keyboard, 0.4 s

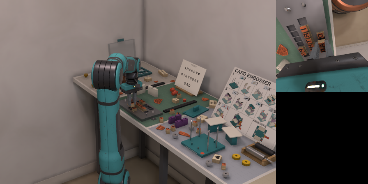R -29 1052 2172, 0 100 0, -82 0 -57, 19. Camera 1904, 0 41 91, 100 0 0

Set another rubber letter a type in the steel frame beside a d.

> a38 f7 w44 x19
